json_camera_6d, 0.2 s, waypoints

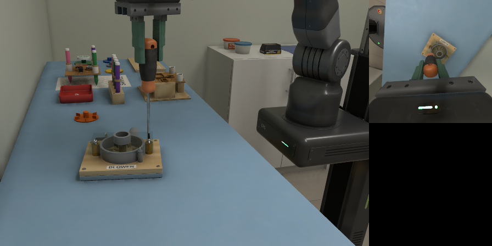R -66 -125 625, -4 92 39, -73 24 -64, 31. Base. Camera 1172, 3 -92 -38
{"arm": {"position": [-0.066, -0.125, 0.625], "rotation": [0.680, 0.307, -0.666, -0.732, 0.237, -0.639], "gripper": 0.031}, "base": [0.000, 0.000, 0.000]}

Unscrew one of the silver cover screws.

{"arm": {"position": [-0.066, -0.123, 0.629], "rotation": [0.946, 0.157, -0.284, -0.322, 0.351, -0.879], "gripper": 0.021}, "base": [0.000, 0.000, 0.000]}
